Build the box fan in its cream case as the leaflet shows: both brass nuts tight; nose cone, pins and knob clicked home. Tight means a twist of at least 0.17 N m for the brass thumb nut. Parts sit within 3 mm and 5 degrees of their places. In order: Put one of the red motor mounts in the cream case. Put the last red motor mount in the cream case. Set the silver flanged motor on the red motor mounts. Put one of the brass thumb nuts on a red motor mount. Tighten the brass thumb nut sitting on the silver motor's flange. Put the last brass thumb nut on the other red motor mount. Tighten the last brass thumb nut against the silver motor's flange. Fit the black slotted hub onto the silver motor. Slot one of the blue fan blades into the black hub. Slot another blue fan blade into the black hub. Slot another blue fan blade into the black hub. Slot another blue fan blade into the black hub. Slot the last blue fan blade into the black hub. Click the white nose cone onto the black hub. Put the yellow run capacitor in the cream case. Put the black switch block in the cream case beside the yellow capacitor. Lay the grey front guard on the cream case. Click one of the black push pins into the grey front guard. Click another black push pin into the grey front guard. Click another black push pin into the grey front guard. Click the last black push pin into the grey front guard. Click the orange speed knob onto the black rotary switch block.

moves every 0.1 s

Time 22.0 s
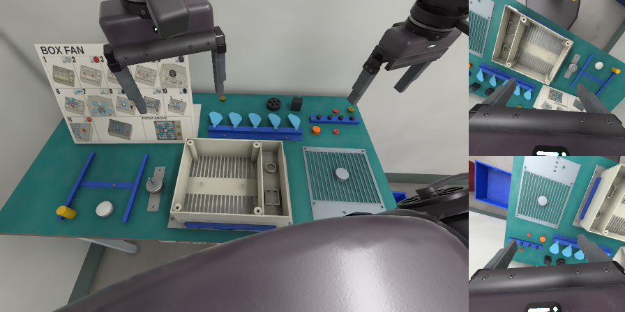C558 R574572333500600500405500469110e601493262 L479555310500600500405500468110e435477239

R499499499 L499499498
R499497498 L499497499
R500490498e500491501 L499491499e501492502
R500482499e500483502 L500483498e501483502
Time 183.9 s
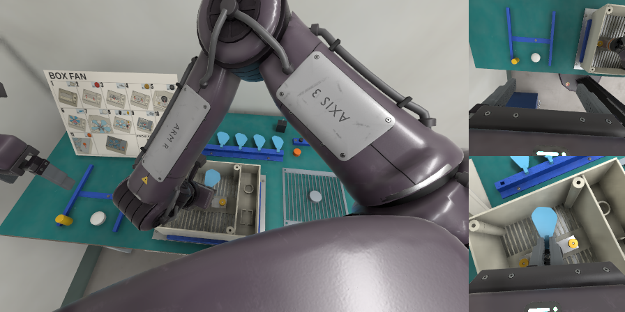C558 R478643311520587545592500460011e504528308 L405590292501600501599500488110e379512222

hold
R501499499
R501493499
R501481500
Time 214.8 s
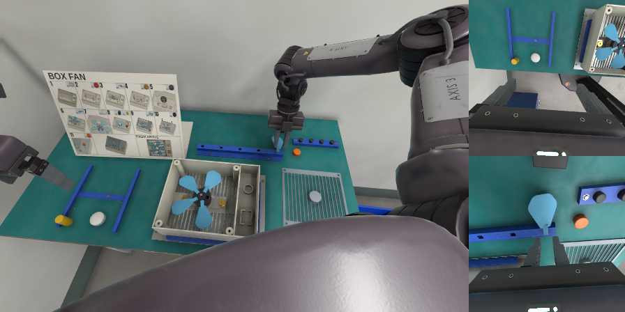C558 R541649354497594467600500491021e578542323 L404590291500600501599500488110e379513221

R501499499500500500500
hold
hold
hold
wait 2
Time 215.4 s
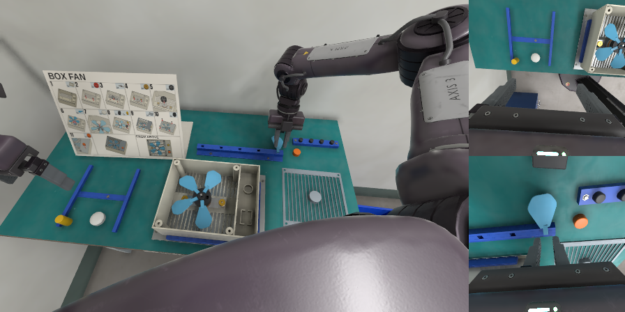C558 R541649354497594467600500491021e578542324 L404590291500600501599500488110e379513222

R499499498
hold
hold
R500507498
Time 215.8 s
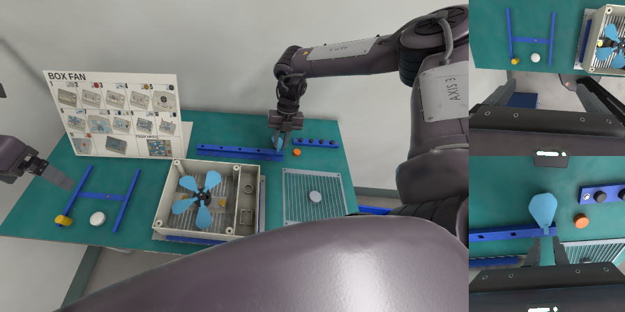C558 R541649354497594467600500491021e578542324 L404590291500600501599500488110e379513222

R499514497500499500500e496515503
R499515497e497518503
R500511498e497513502
R501507499
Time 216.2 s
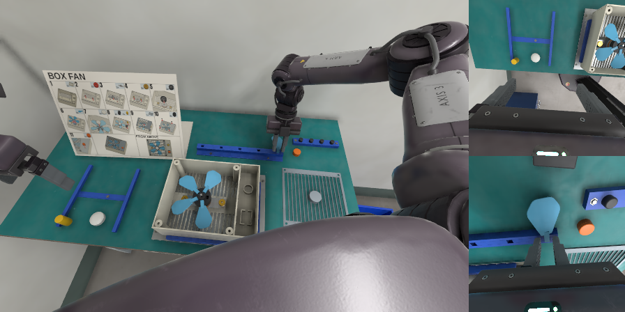C558 R541655353497594466600500491021e577547324 L404590291500600501599500488110e379512221

R500503499501500500479
hold
hold
hold
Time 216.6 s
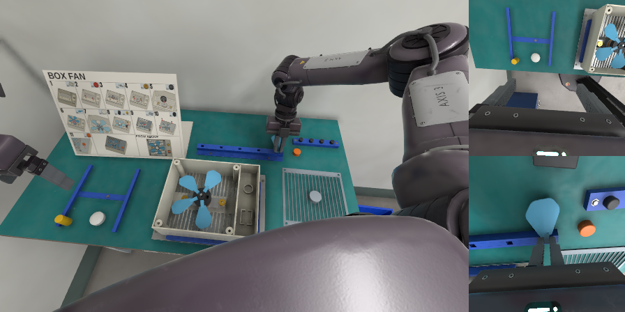C558 R540655354497594467600500491009e577548324 L404590291500600501599500488110e379513222

hold
hold
R500498499
R500487499
R500472499
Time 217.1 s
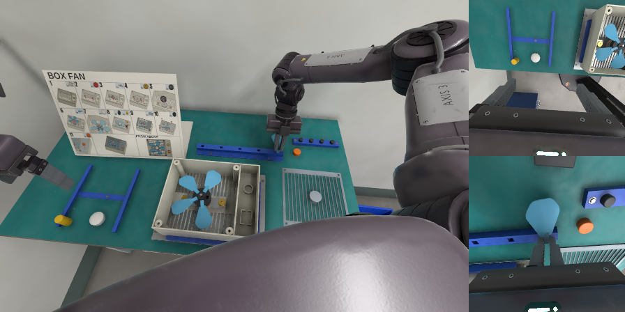C558 R540652353498594467600500492009e578547323 L404590291500600501599500488110e379513221

R499458497500501501500
R495450494500504500500
R486452487500511500500e512479492
R476460479500518500500e512480491
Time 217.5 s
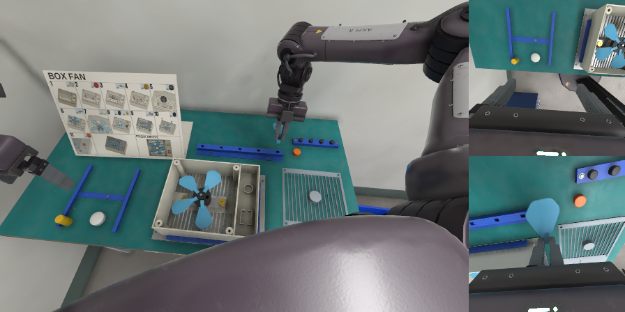C558 R537634351494595468599500483009e585538320 L404590291500600501599500488110e379513222

R467473471501524499500e513490491
R460486466501529499500e515503492
R458495464501531500500e513509494
R457499465501532500500e507510498
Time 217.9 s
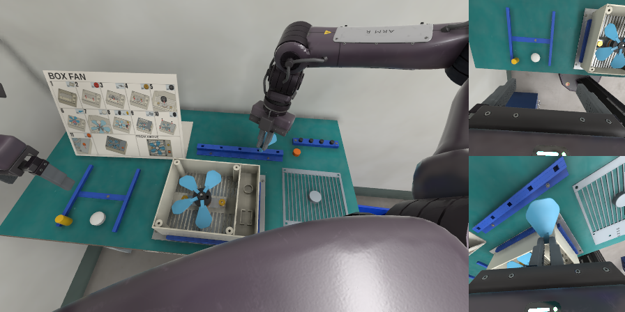C558 R518626336482596477580500440009e592537316 L404590292501600501599500488110e379513222

R457500465501532499500
R458500464501532499500
R458500465501532499500
R458499465500532499500
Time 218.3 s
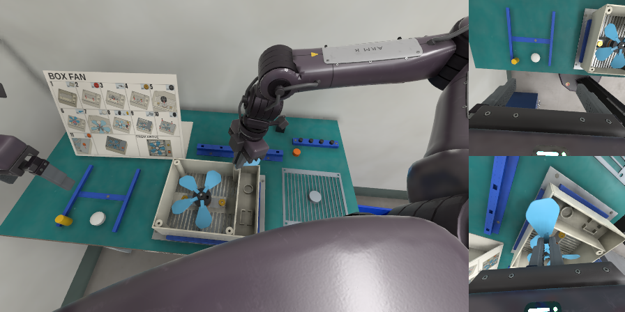C558 R499626320476596489542500409009e589541318 L404590292500600501599500488110e379513222

R459499465500532499500
R461501466500531499500
R464509469500529499500
R471517473500524499500
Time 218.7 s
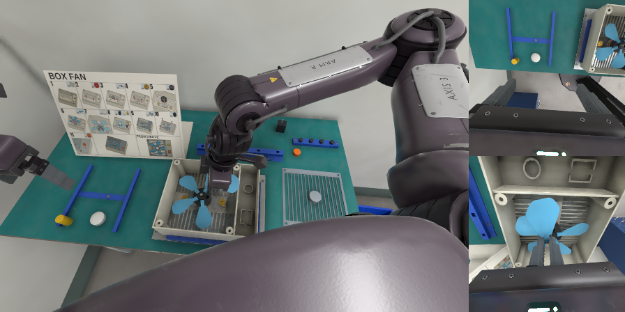C558 R482629306475597501498500400009e570544326 L404590292500600501599500488110e379513222

R484521484500514499500e468512507
R496521494500505500500e486508503
R501515499e497506501
R502507500e501507500
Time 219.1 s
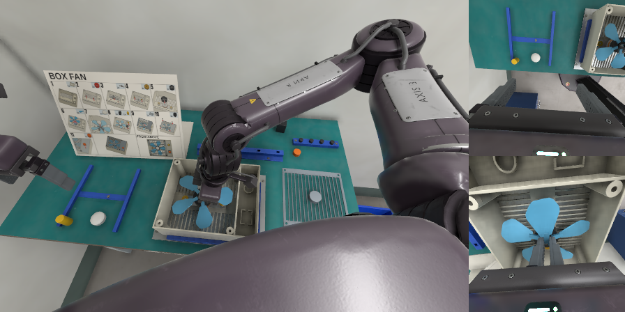C558 R479637304476597503490500401009e562548328 L404591292501600501599500488110e379513222

R502502500e501503500
hold
hold
hold
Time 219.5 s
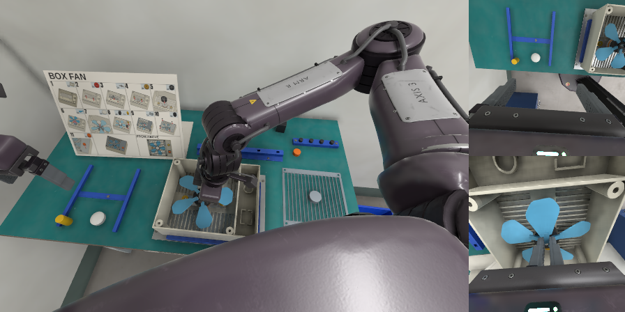C558 R479637304476597503490500401009e562548328 L404590292501600501599500488110e379513222

hold
hold
hold
R502500500
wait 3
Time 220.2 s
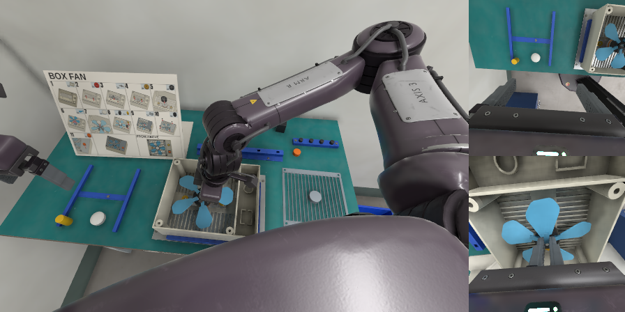C558 R480638304476597503490500401009e562549328 L404590292501600501599500488110e379513222

R501500499500502500500
R500500500500505501500
R500502500500505501500
R501504500500503501500
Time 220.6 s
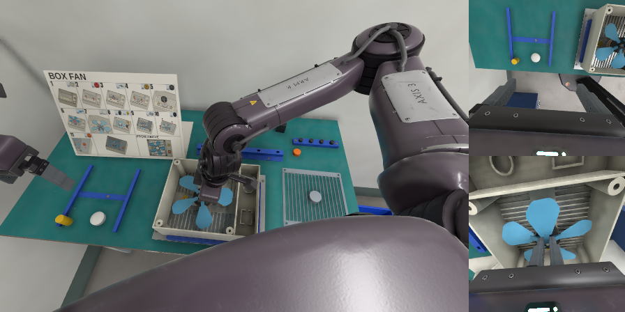C558 R479638304475597504484500401009e562549328 L404590292501600501599500488110e379513222

R501505499
R501505499
R501505499
R501505500
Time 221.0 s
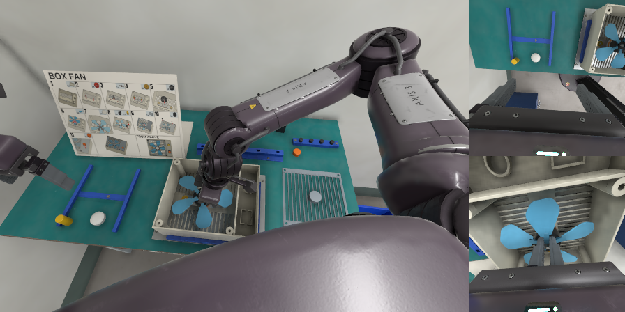C558 R479641304475597504484500401009e562551328 L404590292501600501599500488110e379513222

R501505500
R501505499
R501505499
hold
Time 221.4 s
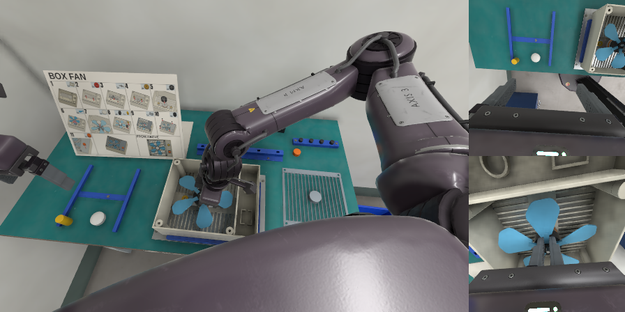C558 R479643304475597504484500401009e562553328 L404590292501600501599500488110e379513222

hold
hold
hold
hold
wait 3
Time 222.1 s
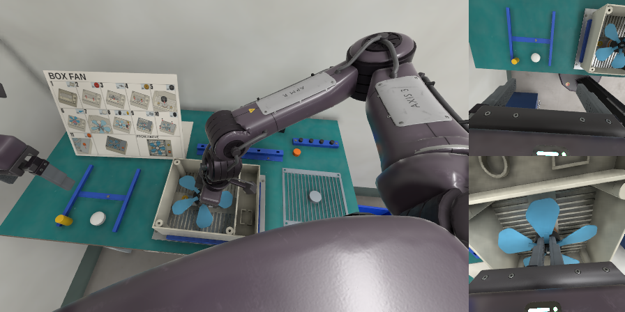C558 R479643304475597504484500401009e562553328 L404590292501600501599500488110e379513222

R501499500500497500500
R501499500500494500510
R501500500500495500506
hold
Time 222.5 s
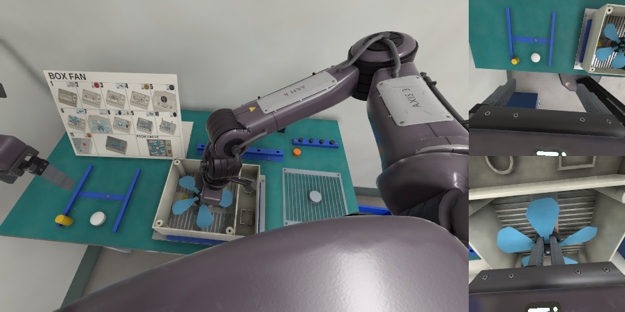C558 R479643304475597502490500400018e562552328 L404590292501600501599500488110e379513222

hold
R502498500 L501501499500500500492
R503487500500502500500 L497510499
R505475502500504499500 L493522500500500500478
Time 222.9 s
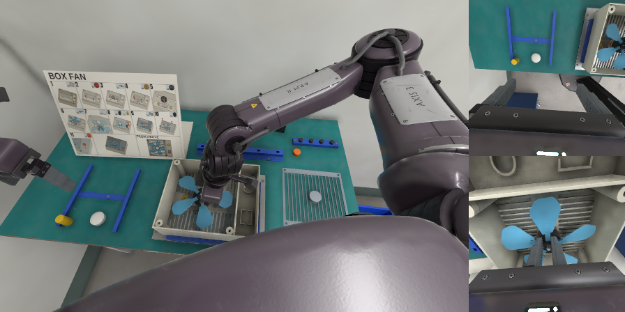C558 R480639305475597503488500401015e563551328 L403594292501600500599499488110e378514222

R514465506500503498500 L489535500
R524460512500503497500 L486544500500499501469
R533464516499502496500e532475490 L486547500
R540469519499500496500e538477486 L487547501500499500488e490527507
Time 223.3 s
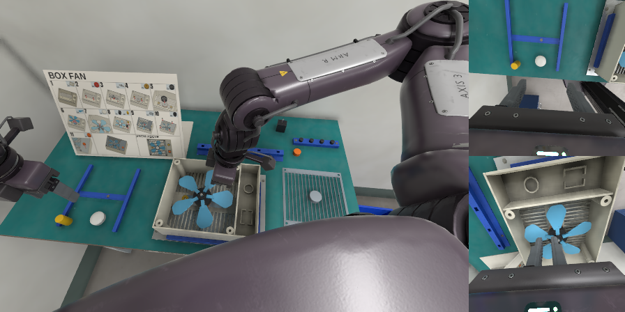C558 R489625310479598503484500401015e573541325 L398611292500600500599500489073e376521225

R543471521499498495500e538475482 L488546501e489533508
R543472522499498495500e533471479 L489546500501500500494e492532506
R542473521499499495500e530470477 L491546500e495530506
R542472520499499494500e526471475 L494545499e496527509
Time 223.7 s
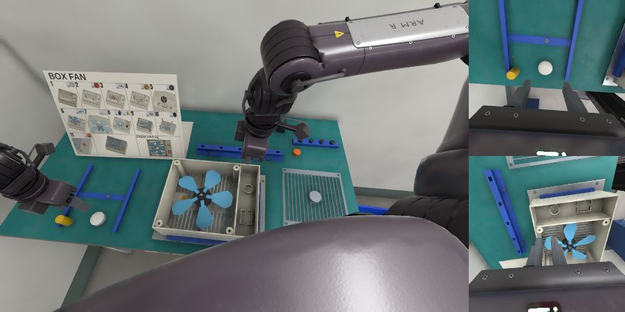C558 R510611320487599502486500401015e590530316 L392635292501600500599499490058e371535227

R542472521499498494500e522474475 L496543499500499501500e498526510
R543472522500498495500e519478475 L498539500e499526509
R543472522500499495500e516482477 L500531500501500500500
R541473521499499494500e511483481 L500521499501500500497
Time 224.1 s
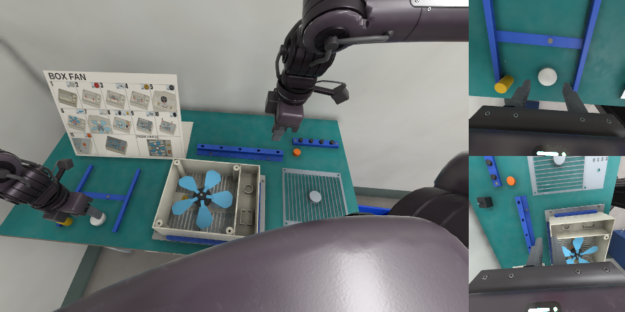C558 R528599330494600501489500401015e600520304 L391651292500600500600500490058e371545231

R536476518499499495500e506485485 L500512500
R529481514500499496500e503485487 L500506499500500500497
R520487510500499497500e500489492 L501502499500500500497
R512492506
